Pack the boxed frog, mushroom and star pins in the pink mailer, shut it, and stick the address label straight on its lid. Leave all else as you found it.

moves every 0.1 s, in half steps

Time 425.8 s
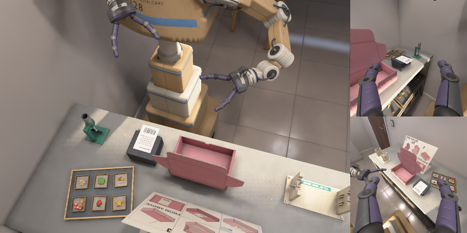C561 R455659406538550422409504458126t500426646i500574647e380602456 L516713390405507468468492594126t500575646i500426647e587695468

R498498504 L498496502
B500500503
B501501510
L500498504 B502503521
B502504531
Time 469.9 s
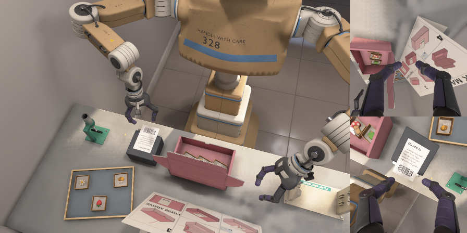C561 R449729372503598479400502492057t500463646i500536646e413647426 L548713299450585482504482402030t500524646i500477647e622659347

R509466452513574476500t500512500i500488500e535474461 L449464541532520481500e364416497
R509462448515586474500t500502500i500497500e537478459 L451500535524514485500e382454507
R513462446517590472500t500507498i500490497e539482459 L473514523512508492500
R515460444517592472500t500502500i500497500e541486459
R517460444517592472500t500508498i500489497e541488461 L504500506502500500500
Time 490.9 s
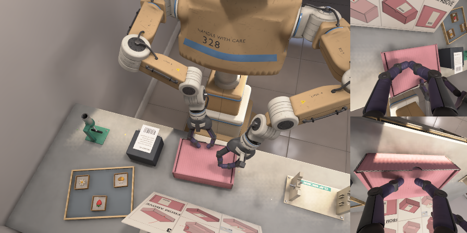C561 R507745349510590457597482486022t500482645i500521646e455655394 L523730324451585481415459534000t500507646i500494647e608650347

R504508508t500491503i500502501 Lt500497498
R502488508t500491503i500502500 Li500505497
R496468508502500492500t500490503i500502500 Li500506497
R466454509497504478500t500492502 L500496504i500505497
R436456518493508460500t500501499e356504566
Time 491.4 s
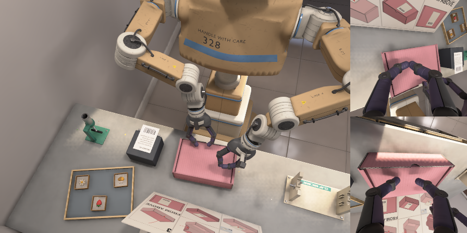C561 R505740350515589458596477485034t500472648i500522646e449653396 L523730324451585481416459534000t500507646i500495647e608650347

R409470532489512442500t500504498e311538611 L496496504500500500500
R399486542484516436500 Lt500497499i500505498
R395492555480520434500t500503499 L500498504
R404496562478522437500
R408498568476526439500
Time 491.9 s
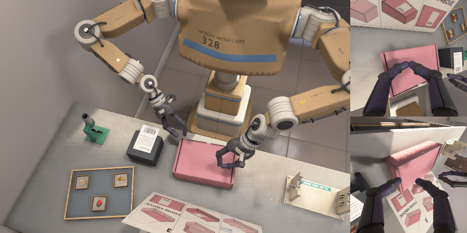C561 R482736361549565442568430479030t500476646i500523646e407669434 L522730324451585481416459534000t500507646i500494647e608650347

R412500570475530445500 Lt500498498i500505498
R416506572473532449500
R416510574471534451500
R418514578469536455500 Li500504498
R420514582469538459500
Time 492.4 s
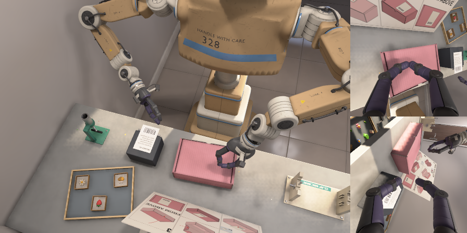C561 R460737378549527417525405484029t500477646i500523646e402679470 L523730324451585481416459534000t500508645i500495646e608650347

R428516582471538463500e516552520
R438518574471536465500e522570505
R469524533479524476500e526576489
R498530490488512488500e523568477
R509520474
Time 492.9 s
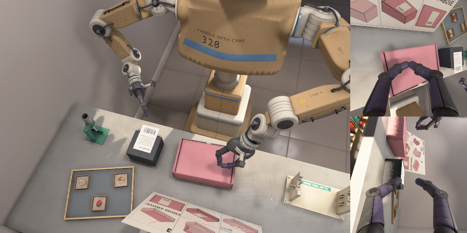C561 R447742389532501405500400499029t500477646i500523646e407693471 L523730324451585481416459534000t500508645i500495646e608650347

hold
R504498500
hold
Lt500498499
hold
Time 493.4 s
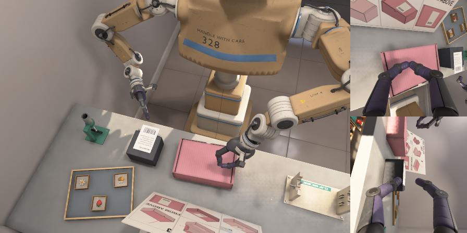C561 R448743388531500405500400500029t500477646i500523646e408695470 L523730324451585481416459534000t500508645i500495646e608650347

R504496498
R504496496
R504496498
hold
hold
R508506488500502500500
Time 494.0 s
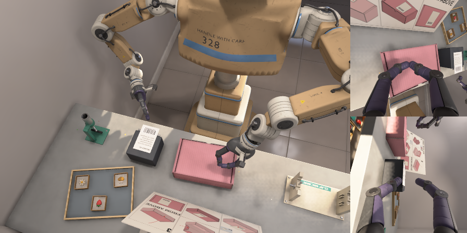C561 R448743387531500405500400500029t500477646i500523646e408695470 L523730324451585481416459534000t500508645i500495646e608650347

R513516474500504500500
R515518464500504500500
R515512462
R515506462500502502500
R513502466
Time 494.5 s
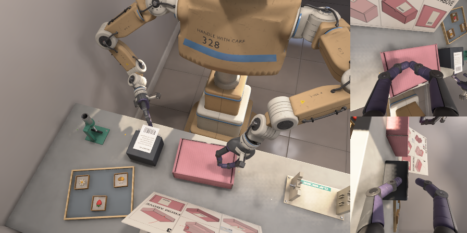C561 R451747377529500404500400501029t500477646i500523646e411701464 L523730324451585481416459534000t500508645i500495646e608650347

R511498472
R510498480
R506496490 Li500503498
hold
Li500503499
Li500503499
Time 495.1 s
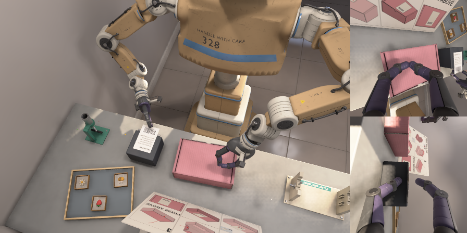C561 R452747373529500404500400500029t500477646i500523646e411702462 L523730324451585481416459534000t500508645i500494646e608650347

Rt500504500i500495500
hold
Rt500504500
Rt500504500i500495500
Rt500504500i500495500
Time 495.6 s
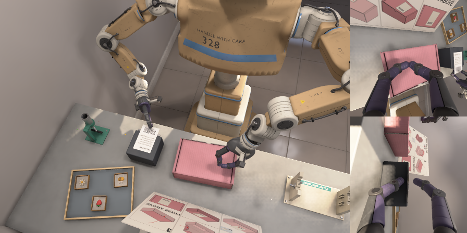C561 R452747373529500404500400500018t500482646i500517646e411702462 L523730324451585481416459534000t500508645i500494646e608650347

Rt500504500
Rt500504500i500495500
Rt500504500i500495500
Rt500504500i500495500
Rt500504500i500495500
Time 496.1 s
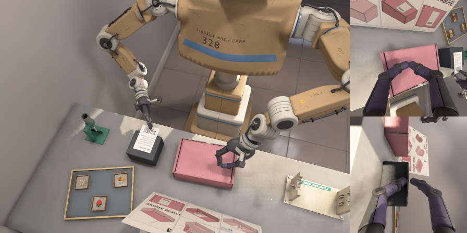C561 R452747373529500404500400500005t500488646i500510647e411702462 L523730324451585481416459534000t500508645i500494646e608650347

Rt500504500i500495500
Rt500504500i500495500
R502496500t500504500i500496500
R502484500t500501500i500498499
R504470502502500500500t500505497i500490495
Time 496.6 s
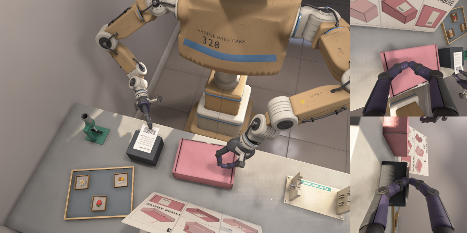C561 R452746373529500404500400500000t500492646i500507647e411702462 L523730324451585481416459534000t500508645i500494646e608650347

R506452510504500498500t500511494i500482490
R508436520506500498500t500515492i500477487
R515424536510500496500i500479488
R525420539514498496500i500479488 Li500504498
R552440511514496496500t500514493e488464508
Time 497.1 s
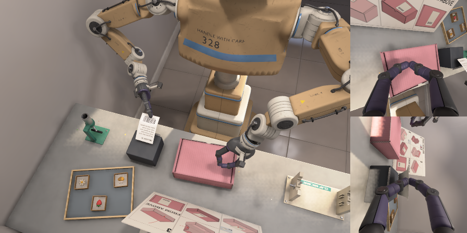C561 R456730380528508404497400491000t500493645i500504646e405688470 L523730324451585481416459534000t500508645i500495646e608650347

R579462472510494498500e501508462
R593484442504494498500e516546426 Li500504499
R594494432502494500500e526556415
R592496430500494500500e536556409
R592496432500494500500e542550407
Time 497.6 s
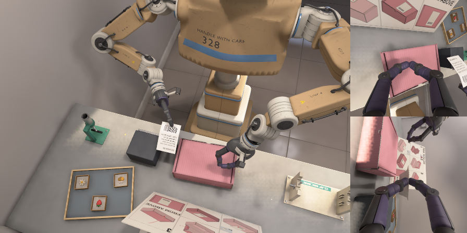C561 R478727364533510406496401488000t500493645i500505646e410697454 L523730324451585481415459534000t500508645i500495646e608650347

R590498432502496500500e548542409
R594498430502496500500e556538409 L502496502
R592498430502494500500e560528413
R588500432e560522418
R565514452e551518443 Li500503498
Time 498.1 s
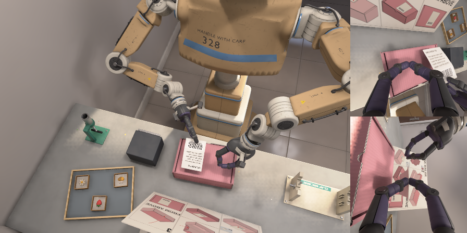C561 R501728346537511408497401487000t500493645i500505646e424707432 L523730324451585481416459534000t500508645i500495646e608650347

R541530475502498500500
R518524492
hold
hold
hold
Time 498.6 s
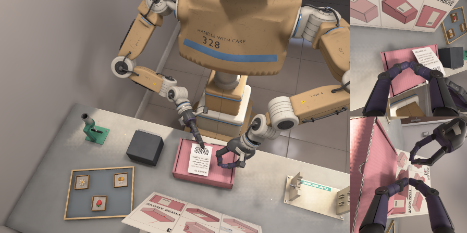C561 R505732344538512408497401486000t500493645i500505646e429709428 L523730324451585481416459534000t500508645i500495646e608650347

hold
hold
R498498504
hold
hold
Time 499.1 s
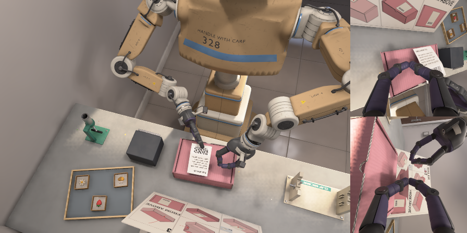C561 R504732344538512408497401486000t500493645i500505646e429709428 L523730324451585481416459534000t500508645i500495646e608650347

hold
R500506502
R500516502502502500500
R500522504506502498500
R500522504512502498500
R500516504520502496500
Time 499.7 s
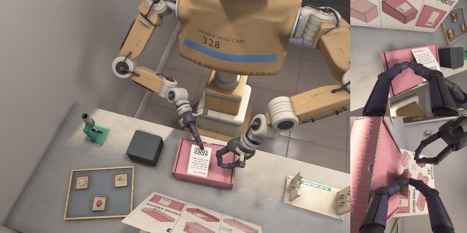C561 R504736344537515408495402482000t500493645i500505646e430710429 L523730324451585481416459534000t500508645i500495646e608650347

R502506504528500493500 L496498502
R502500504532500493500 L474500503
R502500504532500493500 L446504501
R500500504532500491500e477452477 L424510502
R498502506532498491500 L418516504
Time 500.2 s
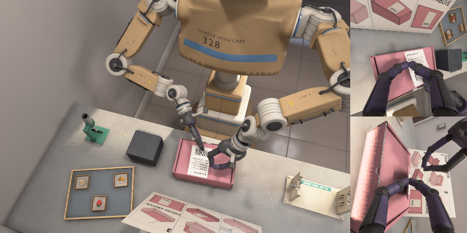C561 R505739345538536415489410458000t500493645i500505646e425703426 L513731324451585482416459534000t500508645i500495646e599652347

R500502504532498493500 L428528508
R502504504532500493500 L446540511
R502502504528500493500 L468548509
R502502504524500495500 L482546508
L492540506
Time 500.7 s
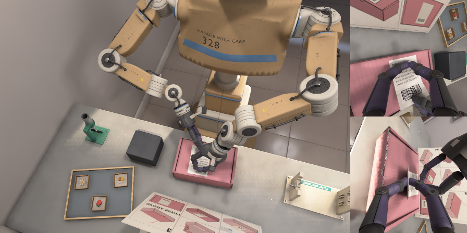C561 R504740345541553425484424437000t500493645i500504646e423693420 L501742325451585482415459534000t500508645i500495646e585660349

L498532506
L502524504
L504524504
R502498502502500500500 L502522506
Li500498502
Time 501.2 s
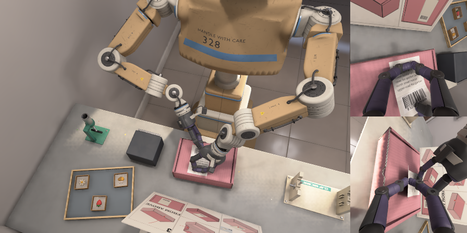C561 R505740346541555427484425435000t500493645i500504646e423692420 L500746325450585480416458534000t500511646i500500642e584663349

L500518506t500496498
hold
R500498500502498500500t500511494i500484492 Li500496503
R500496496512498496500t500504499i500495498
R498494492524500493500t500499500i500501500 Lt500496498
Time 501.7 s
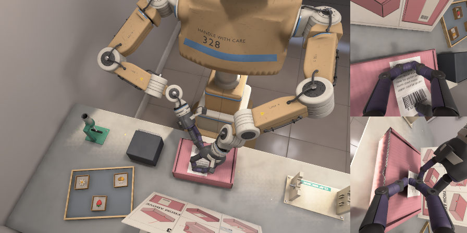C561 R505741345542557429484428433000t500493645i500505646e423691418 L500746325450585480416459534000t500512646i500501641e584663349

R498496494532500491500t500497500i500503500 Li500494504
R500502498534500493500t500495500i500505500
R500502500534500493500t500492500i500509500e513462470
R498500502530500493500t500491501i500507501 Lt500496499
R498500504524500495500t500492501 Li500493504
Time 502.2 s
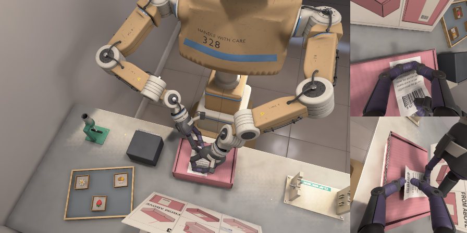C561 R505741345546571447479450416011t500485646i500512646e426682412 L500746325450585481416458534000t500513646i500501641e584663349

R500500508514500498500t500495501 Lt500492497i500499502
R502498510506500500500i500501500 Lt500483493i500510496
R502496510 Lt500475488i500520489
R504494510
R504496512t500498500 Lt500476488i500521488
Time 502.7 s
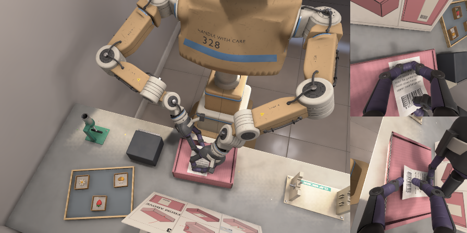C561 R505742345547574451478456413015t500482646i500514647e427681411 L500746325450584481416458534000t500511645i500502641e584663349

R504496514t500499500
R504494516496498500500 Lt500498501i500493506
R504494518
R502494518494500500500t500501500 Lt500497500i500493505
R504496520492500502500t500503500 Lt500493499i500493505
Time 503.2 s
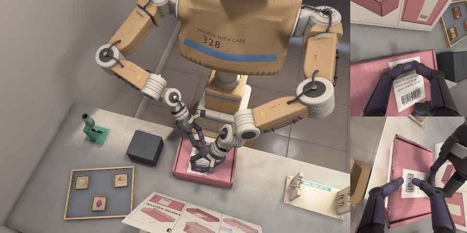C561 R505741349547573449479454414016t500482646i500514647e426682412 L500746325450584481416458534000t500513647i500502642e584663349

R507496522492500502500
R504496516t500502500 Lt500492499i500494505
R500496508498500500500 Lt500491496i500499501
Lt500483492i500510495
R500498500 Lt500475486i500520487
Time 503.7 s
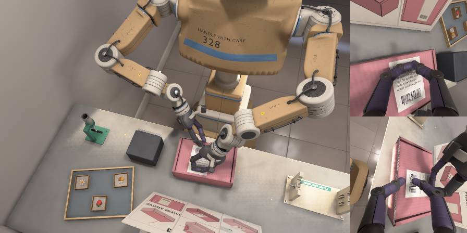C561 R506741352546571447479450416013t500485646i500514647e424683413 L500746325450584481416458534000t500513647i500502642e584663349

R498496502t500494500i500506500 L502512504t500474486i500522486
R480482512t500487500i500514500 L504492504i500522487e494488502
R459464523i500513500 L504470506t500475487e498474500
R443450535t500492500 L507462522
R435442542 L511470542
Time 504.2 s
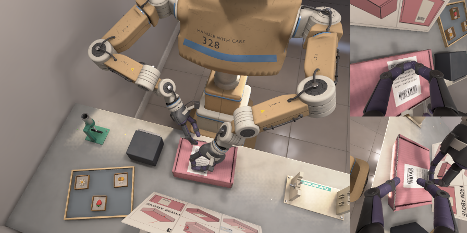C561 R499735355546571447479450416038t500472646i500527647e418678419 L500742327451585481416458534000t500511647i500501643e585659349

R429438546 L515492552
R431440542 L513510546i500523486
R439448534 L509526530
R453458525e473466549 L504536514
R474476515 L504528504t500479489i500519489
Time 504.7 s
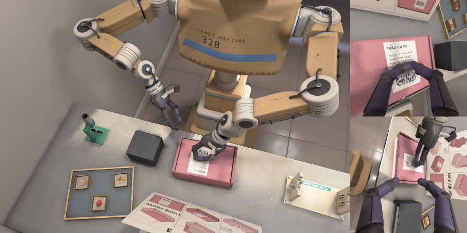C561 R482722364546571446479450416040t500471646i500528647e407669435 L502746336451585481415459534000t500511647i500501643e586661348

L504516502t500486493i500510495
Lt500479489i500518489
L506506502t500476487i500521486
L504490502
R502498502 L506470506
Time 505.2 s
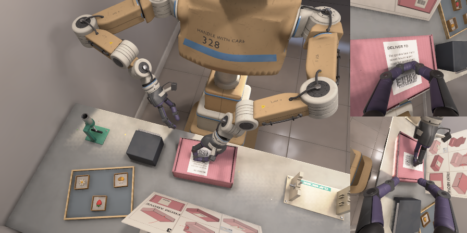C561 R481721365546571447479450416040t500471646i500528647e406668436 L502746336451585481416458534000t500511647i500502642e587662348

L506462520i500522486
L511472536t500476487e502472502
L513494546e496488502
L513510544e498506500
L509528530e494520500
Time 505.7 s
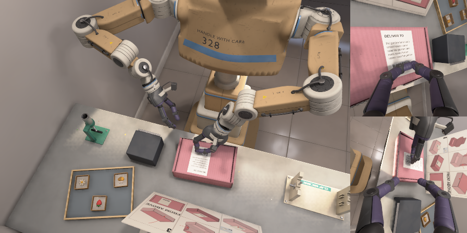C561 R481721365546571447479450416040t500471646i500528647e406668436 L504743344451585481416459534000t500511647i500502642e587658348

L504532512e494526498
L504528504t500482491i500514492
L504514502t500489495i500505498
Li500504498
Lt500481491i500514492
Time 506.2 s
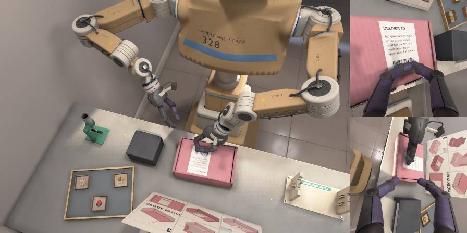C561 R481721365546571447479450416040t500471646i500528647e406668436 L504747345450584481416458534000t500512647i500502642e587661348

Lt500476487i500521487
hold
Lt500475487i500522487
hold
hold
R504496500
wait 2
R504498502
hold
L504496502t500479489i500517489
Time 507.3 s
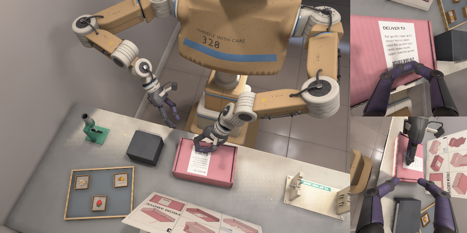C561 R481721365546571447479450416040t500471646i500528647e406668436 L504747345450584481416458534000t500511647i500502642e587661348

L504474502t500494495i500499498
L516446502t500511499i500478504
L536426503t500517500i500471505
L558424505t500516501i500474505
L576430504
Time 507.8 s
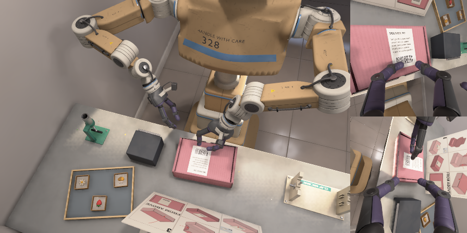C561 R481721365546571447479450416040t500471646i500528647e406668436 L510734345451585481416458534031t500525646i500478646e594652347

L586434504
L588438504
L580444504e582460512
L570452502e572466514
L546468503e548480511
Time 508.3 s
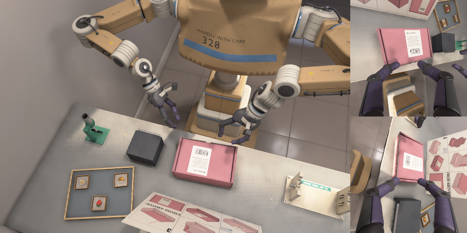C561 R481721365546571447479450416040t500471646i500528647e406668436 L530720346450585481416458534039t500528646i500472647e615642349

L522484501e522492505
L508494502
hold
hold
hold
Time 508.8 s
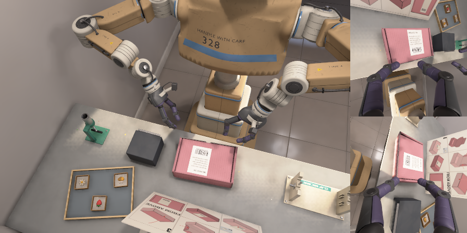C561 R481721365546571447479450416040t500471646i500528647e406668436 L533718346451585481416459534039t500528646i500472647e618640350

hold
hold
hold
hold
hold
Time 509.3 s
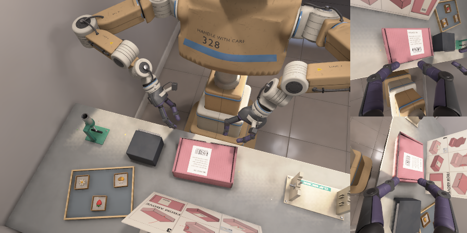C561 R481721365546571447479450416040t500471646i500528647e406668436 L533718346451585481416459534039t500528646i500472647e618640350

done
